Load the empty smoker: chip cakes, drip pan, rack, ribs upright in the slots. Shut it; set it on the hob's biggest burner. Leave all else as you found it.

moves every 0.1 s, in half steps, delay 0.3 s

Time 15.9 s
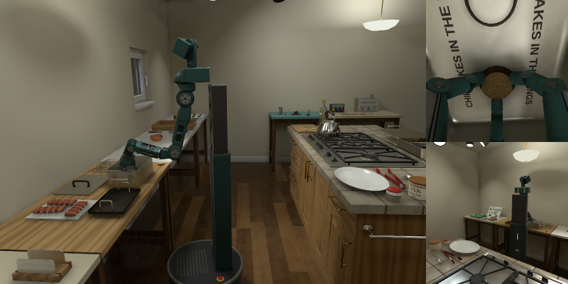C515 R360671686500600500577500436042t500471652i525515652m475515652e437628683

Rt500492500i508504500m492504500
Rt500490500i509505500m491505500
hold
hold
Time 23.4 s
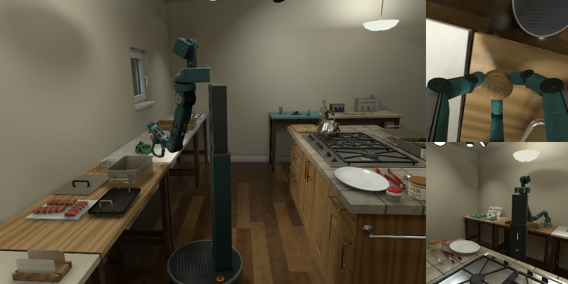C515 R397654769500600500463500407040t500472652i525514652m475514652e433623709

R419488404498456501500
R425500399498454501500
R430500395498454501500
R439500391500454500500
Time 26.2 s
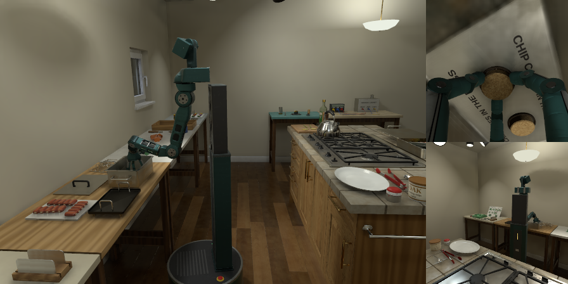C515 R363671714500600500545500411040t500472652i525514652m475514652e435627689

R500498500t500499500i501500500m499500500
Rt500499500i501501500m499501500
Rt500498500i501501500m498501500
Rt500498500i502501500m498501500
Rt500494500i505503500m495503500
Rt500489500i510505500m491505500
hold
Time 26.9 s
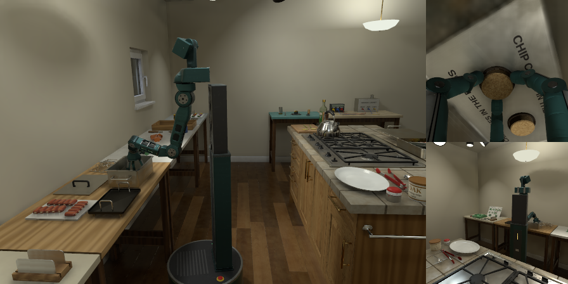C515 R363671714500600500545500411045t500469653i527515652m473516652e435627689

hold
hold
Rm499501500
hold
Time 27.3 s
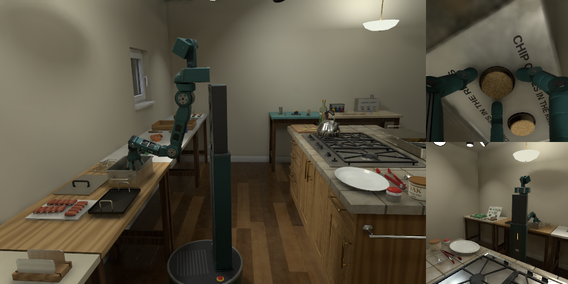C515 R363671714500600500545500411065t500459653i535520652m465520652e435627689

hold
R500498500
R500496500
R500490500
R500472500
R500452500
R500424500
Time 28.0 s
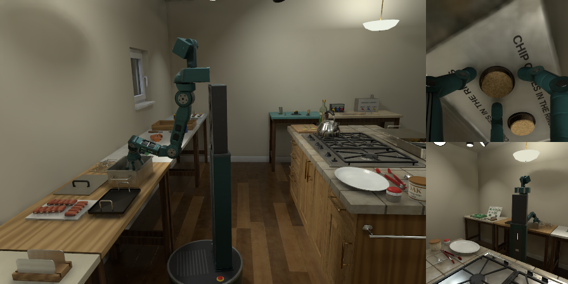C515 R363670714500600500545500411067t500458653i536521652m464521652e435627689

R498406496
R485402480500498500500
R472412458499494498500
R456444425499490498500
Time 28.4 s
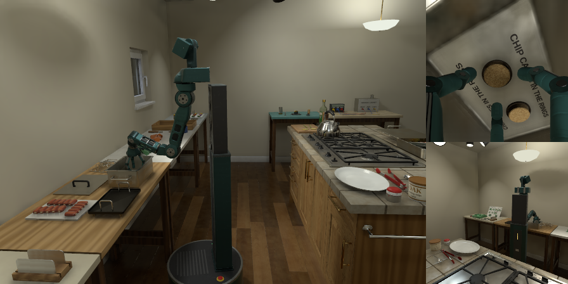C515 R363661714500600500545500411067t500458653i536521652m464521652e432626689

R446476397499486498500
R445496380500486500500
R452498375500486500500
R462498373498484501500
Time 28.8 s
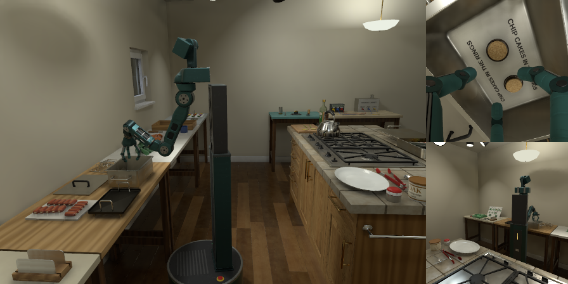C515 R358643706500600500548500412068t500458653i537521652m464521652e421622687

R471496373498484501500
R480496370498486501500
R487496369498486501500
R496498367498486501500
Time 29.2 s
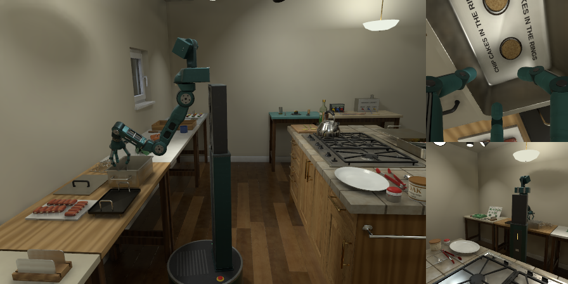C515 R348642680500600501557500418068t500458653i537521652m464521652e414618677

R505498368498484501500
R514498368500484500500
R522496372500486500500
R531496372498486501500
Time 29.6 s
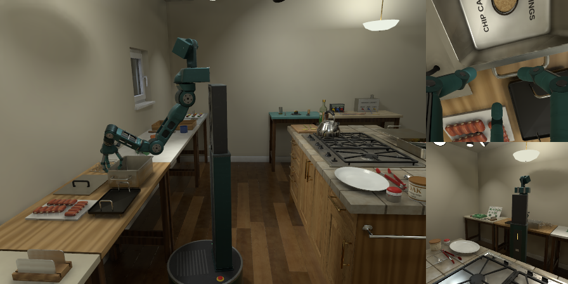C515 R345642653500600500566500425068t500458653i537521652m464521652e411613664

R538496374498486501500
R546498377498486501500
R553498383497486499500
R554498395499486498500
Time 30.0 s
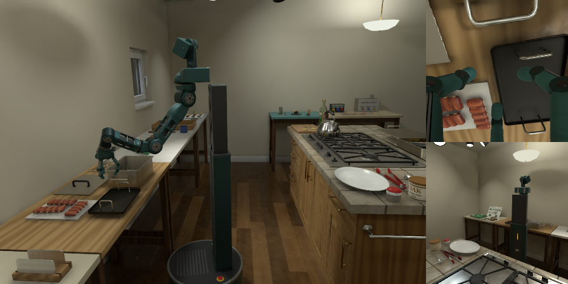C515 R349641626500600501573500432068t500458653i537521652m464521652e411608650

R550496412500488500500
R540498436498492501500
R528498458498494501500
R514500481
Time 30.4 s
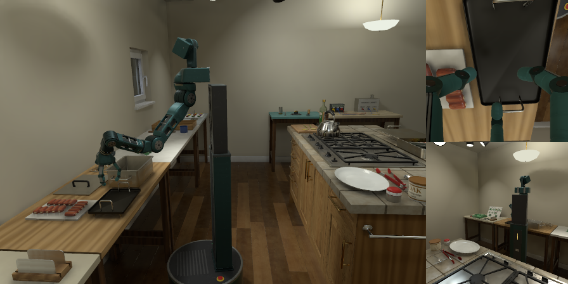C515 R360641601500600500580500440068t500458653i537521652m464521652e415602638

R504498494
hold
hold
hold
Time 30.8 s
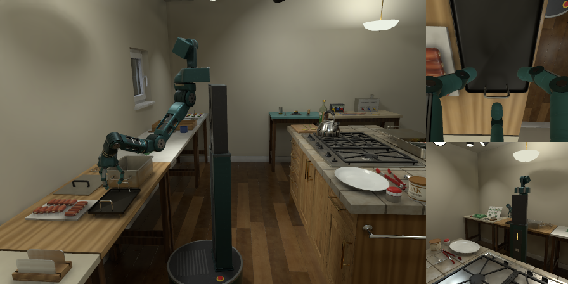C515 R366641591500600500583500444068t500458653i537521652m464521652e419600632

R500500500
Rt500477500i518510500m509495502
Rt500484501i517510500m511494500
Rt500487501i515508500m514492498
Rt500493502i509505501m515491496
Rt500493501i506504501m514492496
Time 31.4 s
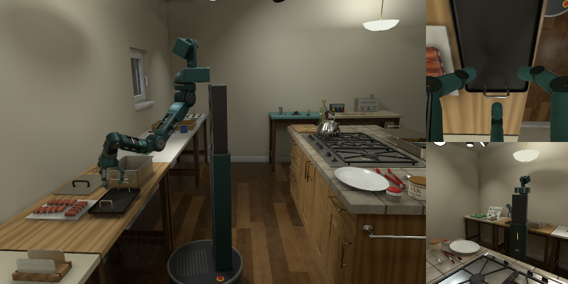C515 R366640591500600500583500444073t500453653i540523653m465520653e419600632

Rt500492501i506503501m513493496
Rt500491500i506503500m512493496
Rt500492500i506504500m512493495
Rt500491499i506503500m511493495
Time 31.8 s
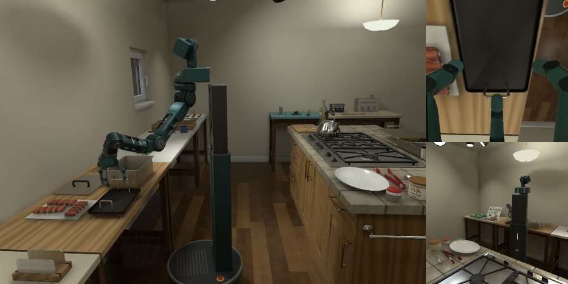C515 R366640591500600500583500444083t500436655i557533654m483510650e419600632

Rt500491499i506503500m511494495
Rt500492499i506503500m508495496
Rt500492498i506503499
Rt500492498i505503499
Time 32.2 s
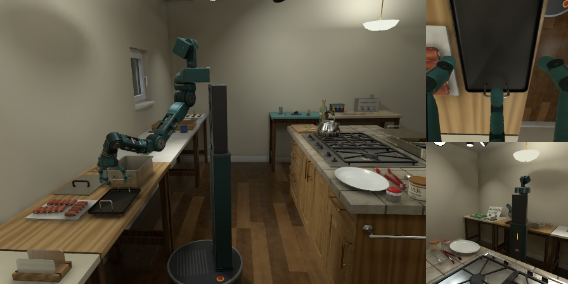C515 R366640591500600500583500444085t500425655i564537654m497502645e419600632

R500510500
R500528500
R498550501
R498568501
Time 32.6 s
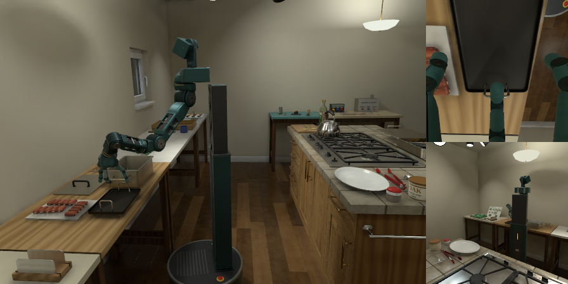C515 R366640591500600500583500444099t500414653i571541653m505497641e419600632

R499576503
R499576503
R498566501
R500554500t500501500
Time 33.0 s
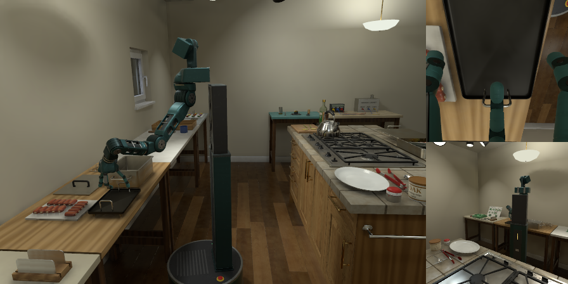C515 R366650591500600500583500444103t500411652i573542653m505497641e419601633

R500540500
R502528499
R499518498
hold
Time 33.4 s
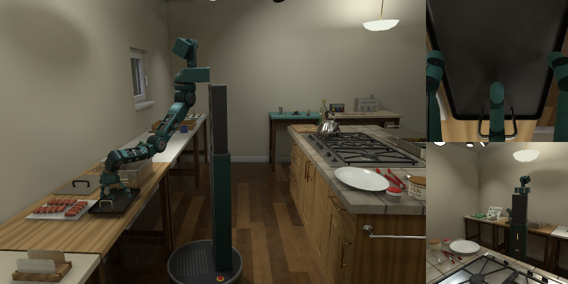C515 R366664591500600500583500444103t500411652i573542653m505497641e420602634

R500502500t500497499
Rt500494497i498499500
Rt500491495i497498500
Rt500483489i512507493
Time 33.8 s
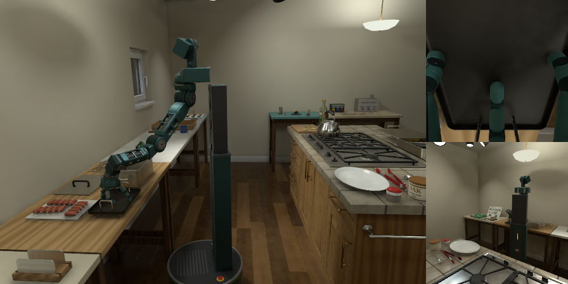C515 R366668591500600500583500444103t500412652i574543652m505497641e419601633

Rt500477484i517510490
Rt500477483i517510490
Rt500478483
Rt500478482i517510490
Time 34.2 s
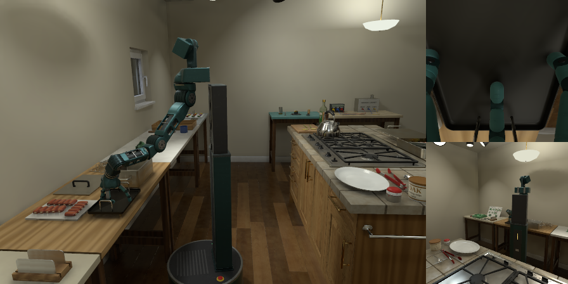C515 R366668591500600500583500444109t500404648i575543651m505497641e419601634

Rt500480483i517510490
Rt500479482i517510490
hold
hold
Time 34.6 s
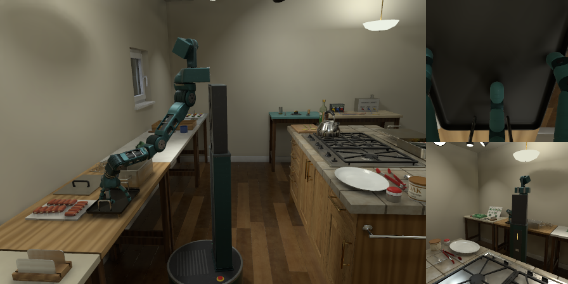C515 R366668591501600500583499444109t500400646i572542653m505497641e419601634

hold
R502482499
R502458499
R499426498
